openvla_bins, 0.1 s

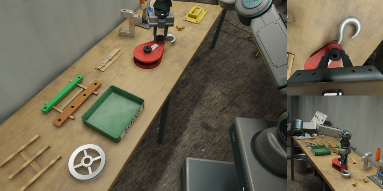R 80 -283 966, 0 63 77, 100 0 -1, 36. Camera 639, 1 -64 -77

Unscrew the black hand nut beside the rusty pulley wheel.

128 128 128 128 128 128 61
